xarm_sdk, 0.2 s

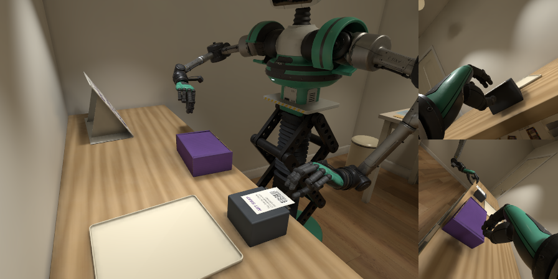R 447 -152 160, 18 41 -89, 1 91 42, 0, tips 15 41 124, 24 50 125, 7 50 125, -10 40 62, -21 40 56. L 368 413 79, 89 -4 -44, -44 3 -90, 28, tips 15 -25 124, 24 -69 125, 6 -69 125, -10 -40 66, -21 -39 59. Base. Camera 830 833 475, -40 -83 -39, -90 44 1
right.set_servo_cartesian([446.8, -151.7, 159.6, 155.0, 9.3, 175.0])
right.set_gripper_position(0)
right.move_thumb(15.2, 41.5, 123.9)
right.move_index(23.5, 50.1, 125.3)
right.move_middle(6.7, 49.8, 124.8)
right.move_ring(-9.5, 40.3, 62.1)
right.move_little(-20.8, 40.2, 56.2)
left.set_servo_cartesian([367.6, 412.7, 79.1, -116.4, 0.6, -93.0])
left.set_gripper_position(252)
left.move_thumb(15.0, -25.2, 124.3)
left.move_index(23.7, -68.8, 125.2)
left.move_middle(5.9, -68.5, 125.0)
left.move_ring(-9.8, -40.2, 66.3)
left.move_little(-21.0, -38.8, 59.3)
base.move(0.0, 0.0, 0.0)

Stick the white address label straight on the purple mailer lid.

right.set_servo_cartesian([447.1, -151.6, 159.3, 155.0, 9.2, 175.0])
right.move_thumb(15.2, 44.2, 122.7)
right.move_index(22.6, 48.5, 124.3)
right.move_middle(6.4, 48.3, 123.8)
right.move_ring(-9.5, 40.2, 60.7)
right.move_little(-20.6, 40.4, 54.8)
left.set_servo_cartesian([377.3, 413.2, 78.7, -116.5, 0.6, -92.9])
left.set_gripper_position(255)
left.move_thumb(15.1, -25.0, 124.3)
left.move_index(23.7, -68.9, 125.2)
left.move_middle(5.9, -68.0, 125.0)
left.move_ring(-9.9, -40.2, 66.4)
left.move_little(-21.5, -38.7, 58.9)
